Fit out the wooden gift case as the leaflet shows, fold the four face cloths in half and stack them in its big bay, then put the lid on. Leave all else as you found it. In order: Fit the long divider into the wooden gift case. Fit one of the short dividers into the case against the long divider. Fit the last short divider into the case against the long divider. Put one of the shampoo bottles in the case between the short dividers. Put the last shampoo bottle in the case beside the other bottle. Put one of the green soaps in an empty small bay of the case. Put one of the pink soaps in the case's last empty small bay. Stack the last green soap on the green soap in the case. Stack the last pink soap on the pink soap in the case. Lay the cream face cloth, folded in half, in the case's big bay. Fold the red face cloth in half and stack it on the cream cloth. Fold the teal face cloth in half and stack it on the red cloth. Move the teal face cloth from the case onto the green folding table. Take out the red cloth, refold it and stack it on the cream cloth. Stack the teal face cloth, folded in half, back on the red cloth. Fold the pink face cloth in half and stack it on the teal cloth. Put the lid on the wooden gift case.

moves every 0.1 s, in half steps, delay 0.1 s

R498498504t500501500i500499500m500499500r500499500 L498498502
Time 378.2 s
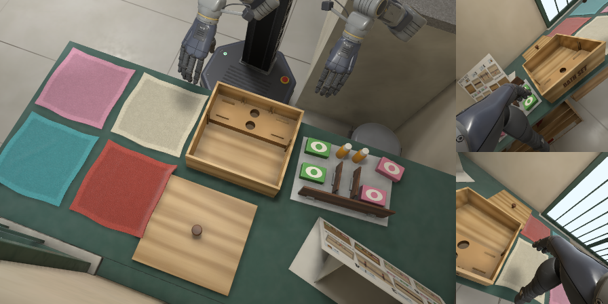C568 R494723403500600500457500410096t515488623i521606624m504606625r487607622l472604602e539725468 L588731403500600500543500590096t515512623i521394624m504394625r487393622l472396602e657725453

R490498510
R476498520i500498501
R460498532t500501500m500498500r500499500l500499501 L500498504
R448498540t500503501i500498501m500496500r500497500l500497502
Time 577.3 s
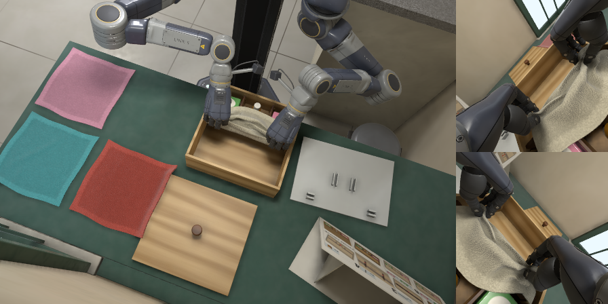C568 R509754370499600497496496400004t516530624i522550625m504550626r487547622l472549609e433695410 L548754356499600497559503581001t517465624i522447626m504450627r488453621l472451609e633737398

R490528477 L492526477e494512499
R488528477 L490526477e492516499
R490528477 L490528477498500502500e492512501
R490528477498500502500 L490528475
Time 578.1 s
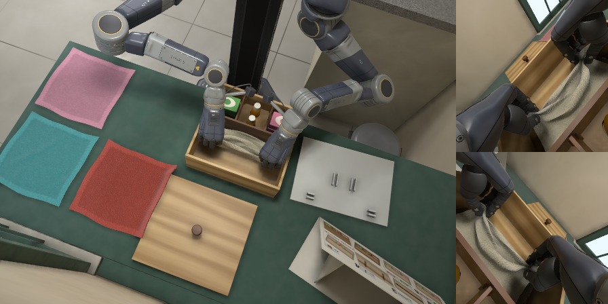C568 R505766359498600496496496400004t516530624i522550625m504550626r487547622l472549609e432702410 L545767345498600496559504580001t517465624i522447626m504450627r488453621l472451609e629742397

R493520485 L494518483
R493516487 L495516487
R495512489 L497512490498500500500
R497510494 L497510494
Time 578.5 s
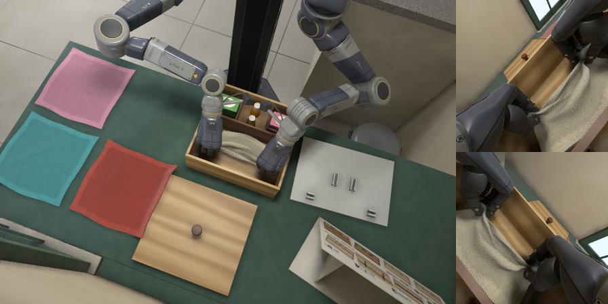C568 R504771355498600496496496400004t516530624i522550625m504550626r487547622l472549609e432705410 L543771341498600496559504580001t517465624i522447626m504450627r488453621l472451609e628743397

R496506498 L496506498
R498500500e502496498
Re502494498 L500498502
hold
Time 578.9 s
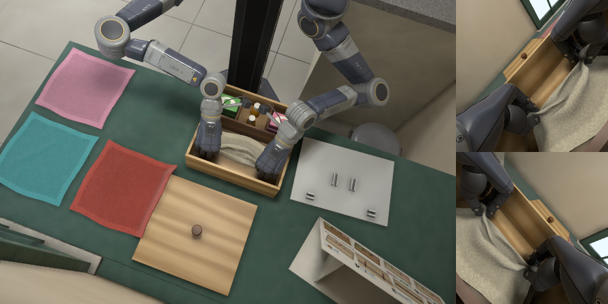C568 R503772354498600496496496400004t516530624i522550625m504550626r487547622l472549609e433705410 L543772340498600495559505580001t517465624i522447626m504450627r488453621l472451609e627744396

R500498502498500500500t504536484 Lt503464482i496526487
Rt502528490i498489495m501494496r500505500l499505500 Lt501474489i498516493m501507495r499495501l499496501
R498500504t500510498i499507500m500508499r500510500l499512501 Lt499493497i499499498m500492499r499486501l499490501
Rt500497500i499515501m500516499r499518500l500518500 Lt498507500i499487499m500485499r500483500l499484500
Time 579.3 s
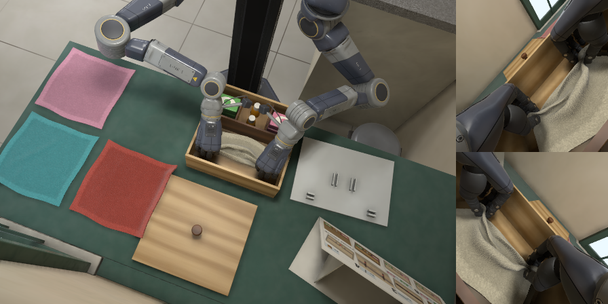C568 R503772354498600495496495400005t516531624i521551625m504551626r487550622l472551609e432705410 L543772340498600495559505580002t518465624i524447627m504449627r487450622l472449610e628744397

Rt499494500i500517500r500513500 Lt497510501i498485500m500487499r501488500l500482500
Rt499492501i500513499m501513499r501508499l501507499 Lt497512501i498487498m501488498r500491500l501489499
Ri500506499m500505500r501505499l500505500 Lt499506500i499495499m500495499l501495499
Rt500499500i500500499r500504500l500503500
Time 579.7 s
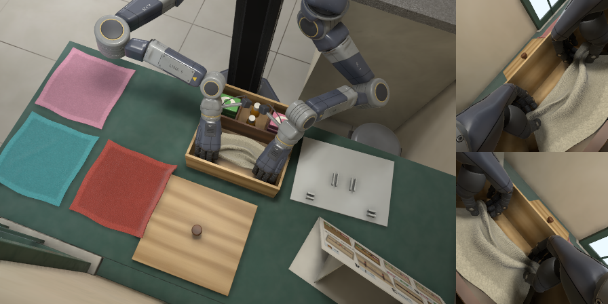C568 R503772354498600495496495400027t515526624i521569625m504568625r488564622l472567609e432705410 L543772340498600495559505580027t515474624i521431625m504432625r488434622l472431610e627744397

Ri500498500m500499500 Lt500499500i500502501m500501501
Rm500499500 Lt500498500i500498500m500499500r500503500l500502500
R500498502t500504500i500501501r500497500l500497500 Lt501493499i500501500m501500500
R500490502t501509499i500499500m500499500 L500490502t501487497i500504499m500502499l500503500
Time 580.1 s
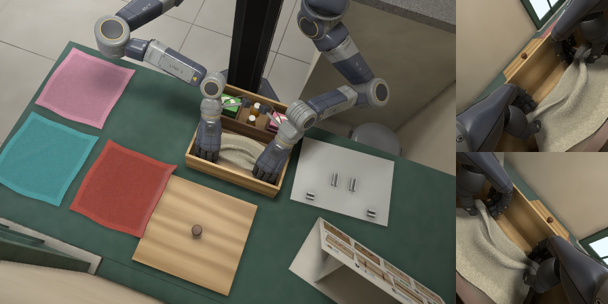C568 R503772354498600495496495400026t515526624i521568625m504568625r487567622l472569609e432705410 L543772340498600495559505580026t515472624i521431625m504431625r487434622l472432609e627744397

R500480502t501512498i500497499m500498499r500497500 L500480502t501488497
R500472502t501508498m500497499r500497500l500498500 L498470502t500493498r500501500
R498464502t500502500m500498500l500498500 L498464502t499510503i500498501m500500501r500497500l500497500e502476482
R498456502500500498500t500498500i500500501 L500458502t499512503m500499501
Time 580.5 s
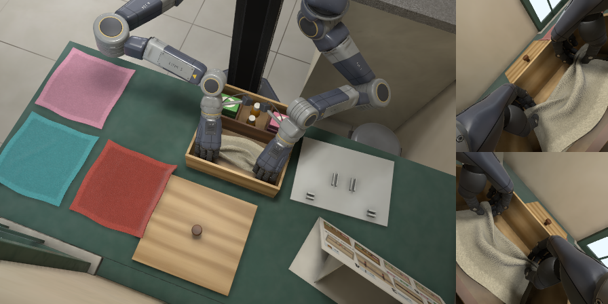C568 R503766354498600495496495400015t516536623i521566624m504566625r488563622l472566609e432702410 L543766340498600495559505580014t516463622i521435625m504434625r487435622l472433609e628741394

R500454504t499497501i500501501r500499500e498470504 L500452502
R500452504r500499500l501498500 L500450504
R498448504 L500448502502500500500
R498448504502500498500t500499500r500499500 L500448502
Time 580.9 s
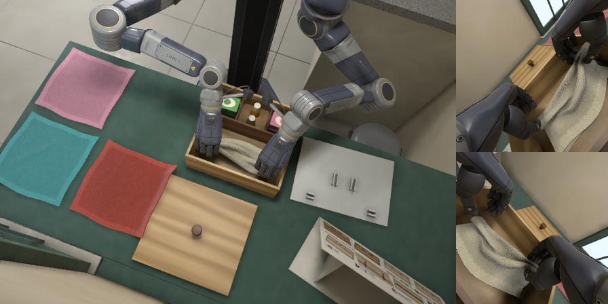C568 R503756354499600495496495400019t515532624i521567625m504565625r488562622l473564609e431696411 L543756340498600496559505580025t515473624i521433625m504433625r487432622l473430609e628735390

R498446504r500499500 L500446504502498498500
R498446504502500500500e502470504 L500446504
R498448504502500500500e499468506 L500448504502500498500
R498450504e499474506 L500452504
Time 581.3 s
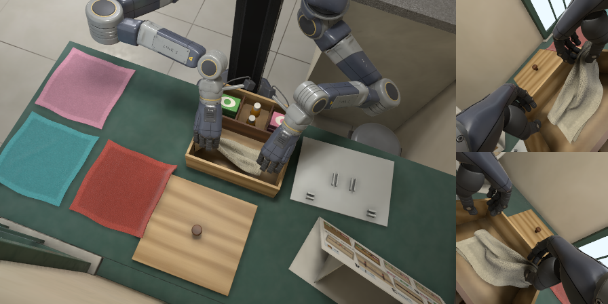C568 R503745355499600497496497400020t515531624i521567625m504565625r488561622l473563609e431690413 L543745340499600497559503581025t515473624i521433625m504433625r487432622l473430609e627728384

R497454506502500498500e499480506 L500454504
R498464504t500500501 L500462502502500500500
R498472504 L498472502
R498484504 L498484502
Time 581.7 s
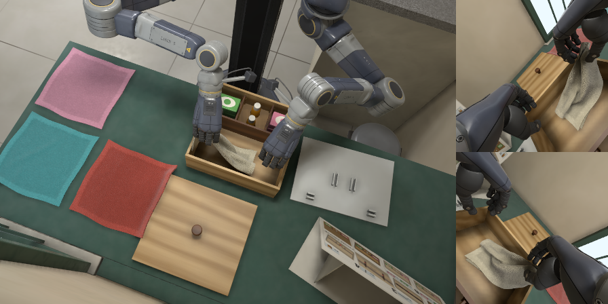C568 R503737355500600498496498400020t515531624i521567625m504565625r488561622l473563609e430686414 L543737341499600498559502581025t515473624i521433625m504433625r487432622l473430609e626723381

Rt500495500m500502500r500507500l500507500
hold
Rr500505500
R500500502
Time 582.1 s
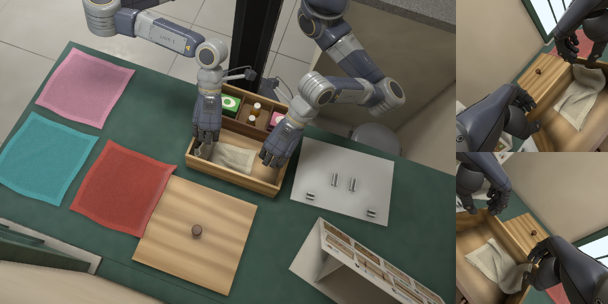C568 R502736355500600498496498400025t515527624i521567625m504567625r488568622l473570609e430686414 L543736341499600498559502581025t515473624i521433625m504433625r487432622l473430609e626722381

hold
hold
R498500502
hold
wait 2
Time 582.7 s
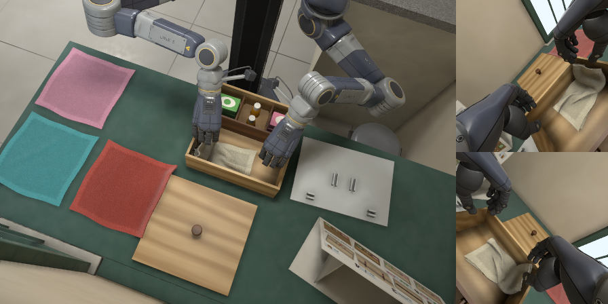C568 R502736355500600498496498400026t515526624i521567625m504567625r488568622l473570609e430686414 L543736341499600498559502581025t515473624i521433625m504433625r487432622l473430609e626722381

hold
L491506505i500501500m500501500r500501500l500501500
L483514508m500501500r500502500l500502500e496502496
L475524510498500500500t500495499i500503499
L469528511496500500500t500497500i500503500m500503500r500503500l500503500
L465532513t501494498i500503499m500502499l500502500
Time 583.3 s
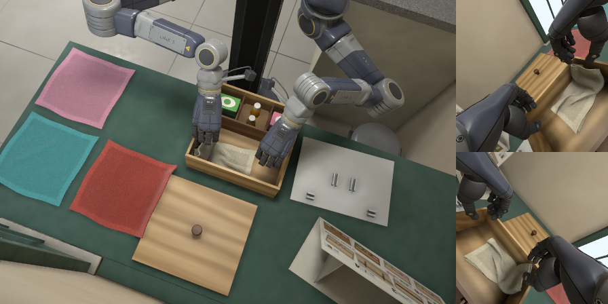C568 R502736355500600498496498400026t515526624i521567625m504567625r488568622l473570609e430686414 L539740342499600498559502581022t515471624i521435625m504434625r487434622l473432609e624724380

L465534513498500502500t500499501i500502501m500503500r500503500l500503500
L465536513t500497500i500502500m500501500
L469540513496500500500t501489497i500506498m500503499
L473542509t500498500i500503500m500501500
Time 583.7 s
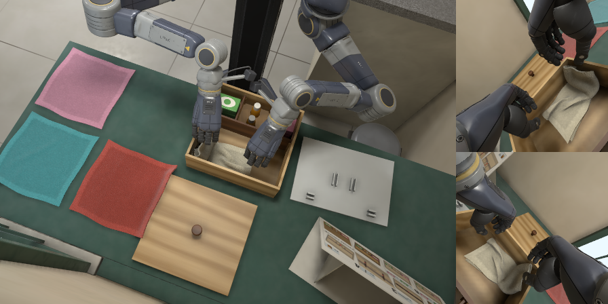C568 R502736355500600498496498400026t515526624i521567625m504567625r488568622l473570609e430686414 L532748344499600496559504581016t515468624i521438625m504436625r487437622l473435609e619728378

L477544508498500502500t501493498i500505499m500503499e490522503
L481546506498500502500t499503502i500498501m500499501e495522508
L485548507t499505502i500497501m500500501
L489546505t499507502i500496501m500499501
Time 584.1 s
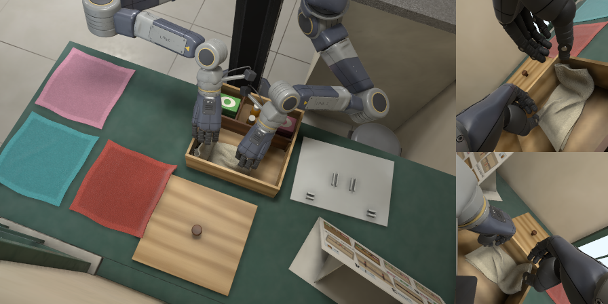C568 R502736355500600498496498400026t515526624i521567625m504567625r488568622l473570609e430686414 L527758345498600494559506581008t516463623i521441625m504438625r487437622l473435609e618734380

L494544503498500500500
L498540502
L500534504
L500528502
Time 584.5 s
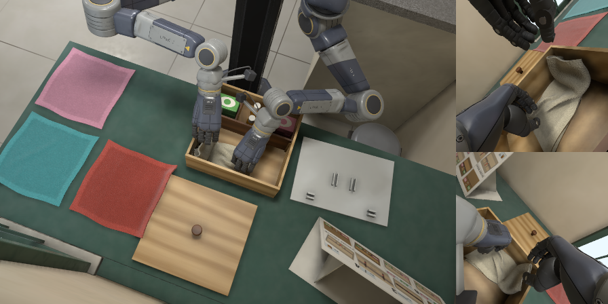C568 R502736355500600498496498400026t515526624i521567625m504567625r488568622l473570609e430686414 L526768345498600494559506581016t515469625i521438625m504438626r487437622l473435609e617739383

L500520502
L500510502
L500502502
hold
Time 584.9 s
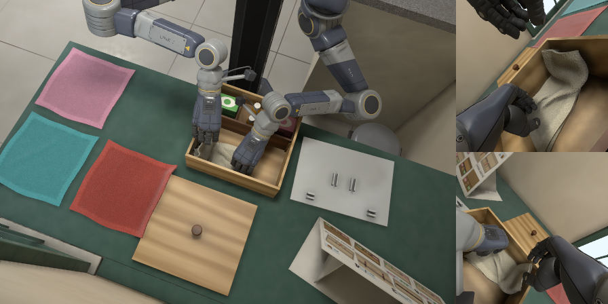C568 R502736355500600498496498400026t515526624i521567625m504567625r488568622l473570609e430686414 L526772345498600494559506581016t515469625i521438625m504438625r487437622l473435609e618741384

hold
L500502502500502502500
L500506502
L500508502
L500508502e502500500
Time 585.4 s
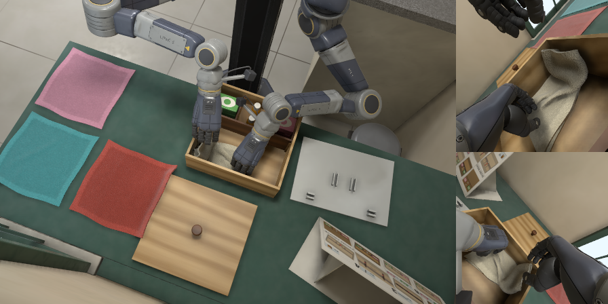C568 R502736355500600498496498400026t515526624i521567625m504567625r488568622l473570609e430686414 L526772345497600493560507580016t515469625i521438625m504438625r487437622l473435609e618741385

Le502498498
Lr500500499
L502502500i500499500
L506502501
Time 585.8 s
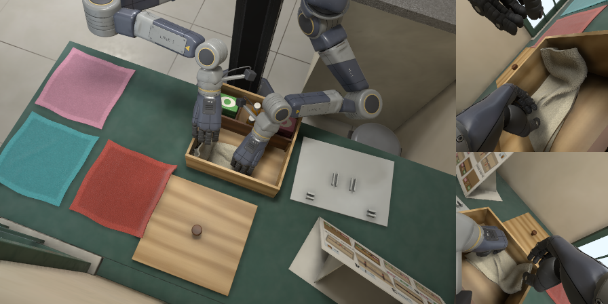C568 R502736355500600498496498400026t515526624i521567625m504567625r488568622l473570609e430687414 L526773345497600493560507580015t515469625i521438625m504438625r487437621l473435609e618741385

L512502499
L516502498
L519502496r501500500
L519502496
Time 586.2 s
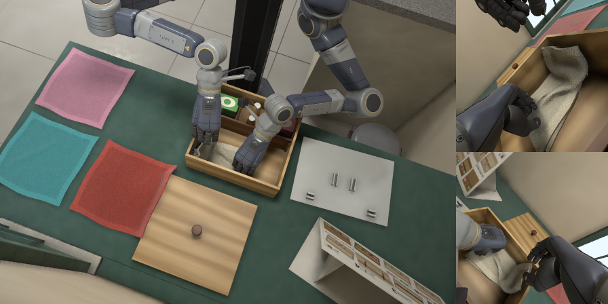C568 R502736355500600498496498400026t515526624i521567625m504567625r488568622l473570609e430687414 L528773345497600493560507580015t516468624i521437625m504438625r487437621l473435609e621741387

L520502496t499501500r500500501
L521502494
L519502494
L519502496t498502500
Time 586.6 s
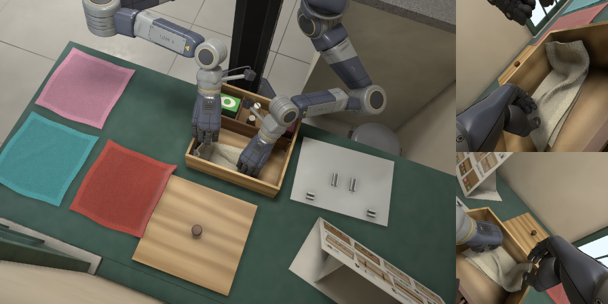C568 R502736355500600498496498400026t515526624i521567625m504567625r488568622l473570609e430687414 L531773344497600493560507580015t516468624i521437625m504438625r488437622l473435609e623741389

L516502498
L512502497
hold
hold
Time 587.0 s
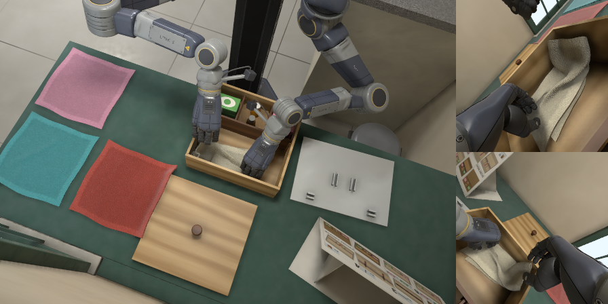C568 R502736355500600498496498400026t515526624i521567625m504567625r488568622l473570609e430687414 L534773343497600493560507580016t515469624i521437625m504438625r488437622l473435609e625741391

Lt499501500
Li500501500
L502500500t499502500i500499500m500498500r500498500l500498500
L502494502t499503500i500498500
L502486504502498498500t500505500i500495500m499494500r500496500l500495500e499488490
L497482508i500494500m499493500r500496500e497484486
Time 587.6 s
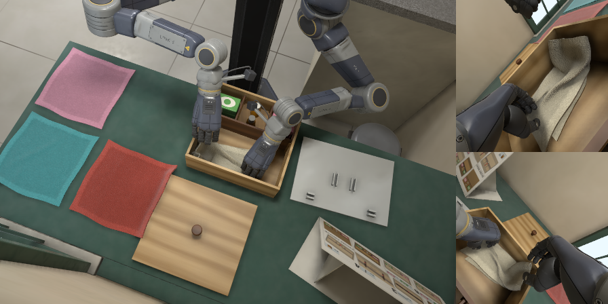C568 R502736355500600498496498400026t515526624i521567625m504567625r488568622l473570609e430686414 L534772343498600494559507580020t514471624i521436625m504436625r488435622l473434609e625740390

L493480511t501503500m500495500r500496500l500496500
L488484515502500498500t501508500i500491500m500492500r500491500l500491500
L486490519t501504500i500496500m501497500r500495500l500495500
L482498520t500511500i500490500m500490500r500489499l500491500
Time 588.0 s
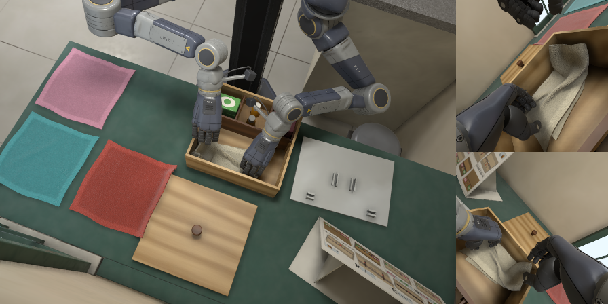C568 R502736355500600498496498400026t515526624i521567625m504567625r488568622l473570609e430686414 L532769345499600495559504581035t515478624i521428625m504428625r487428622l473426609e623738387

L482502520502500500500t500503500i500498500m500497500r500497499l500497500
L484506519t500510500i500490500m500490500r500490500l500490500
L488510515t500510500i500491500m500491500r500491500
L493512509l500494500
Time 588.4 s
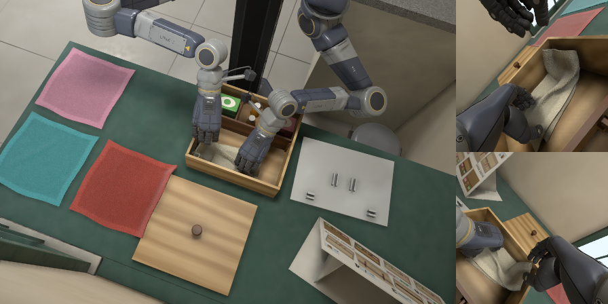C568 R502736355500600498496498400026t515526624i521567625m504567625r488568622l473570609e430686414 L529770349499600497559504581051t515486624i521420626m504420625r487419622l473417609e621740386

L497512506i500496500
Ll500499500
L500502502l500498500
hold
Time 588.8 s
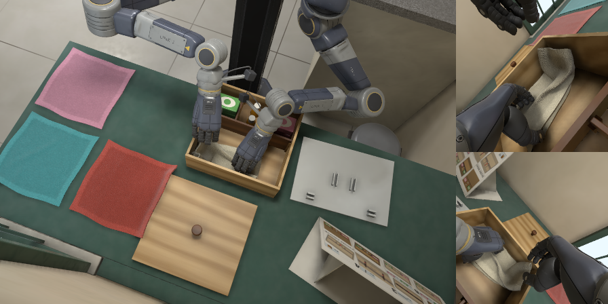C568 R502736355500600498496498400026t515526624i521567625m504567625r488568622l473570609e430686414 L528772350499600496559504581064t515493624i521414626m504414625r487413621l473411609e620741387

hold
hold
L500502500
L498506500
L498508500
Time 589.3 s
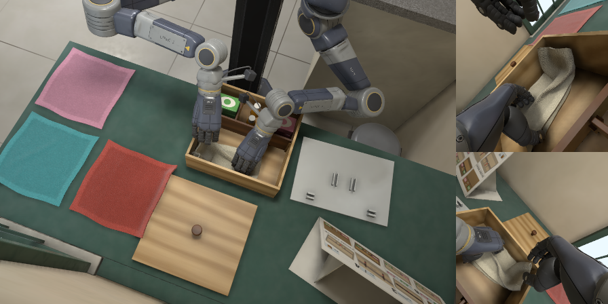C568 R502736355500600498496498400026t515526624i521567625m504567625r488568622l473570609e430686414 L528773349499600497559504581064t515493624i521414626m504414625r487413621l473411609e620741387

L500506502
L500504502
L500504502
hold
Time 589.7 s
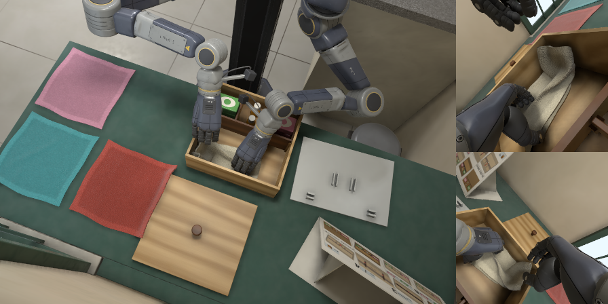C568 R502736355500600498496498400026t515526624i521567625m504567625r488568622l473570609e430686414 L528774349498600496559504581064t515493624i521414626m504414625r487413621l473411609e620741387

Lt501499500
hold
L500504502
L502504502m500499500
L504502500
L508504499
L510504497i499500500
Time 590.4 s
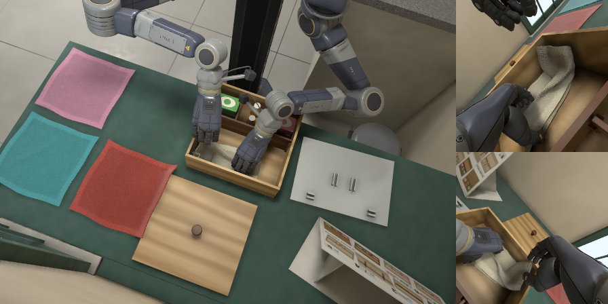C568 R502736355500600498496498400026t515526624i521567625m504567625r488568622l473570609e430686414 L529774349498600496559504580064t516493624i521413625m504413625r487413621l473411609e621742388

L514504497m500500501
L519504496
L520504496t497501501
L521504494
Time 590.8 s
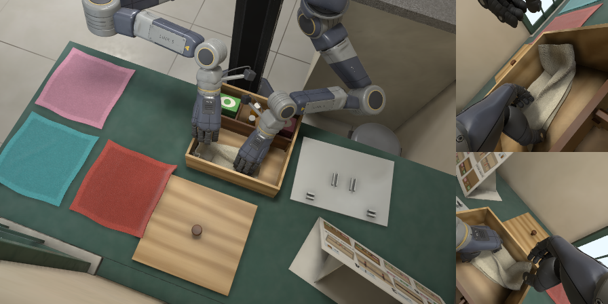C568 R502736355500600498496498400026t515526624i521567625m504567625r488568622l473570609e430686414 L531774349498600496559504580064t518492624i521413625m505412626r487413621l473411609e623742390

L521504494t496501500m499502500
L519504494t497501500m499501500r500502500l500502500
L517504496t498496499i500503500m499502499r500504500l500504500
L514504497t498490499i500506500m499503499
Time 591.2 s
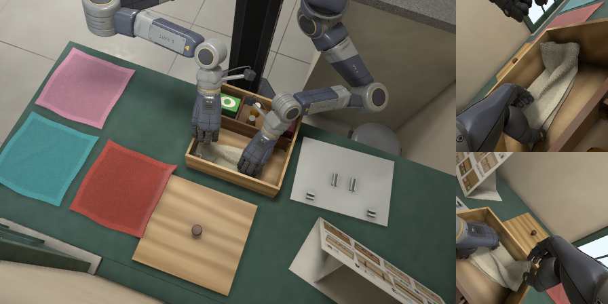C568 R502736355500600498496498400026t515526624i521567625m504567625r488568622l473570609e430686414 L534774348498600496559504580064t517492625i521413625m505412626r487414621l473413610e625741392

L512504497500498498500t498489499i500507500m499504500r500503500l500502500
Lt498492499m500504500r500504500l500503500
Lt499496500i500505500m500505500r500505500l500505500
Lt499499500i500505500r500506500l500505500
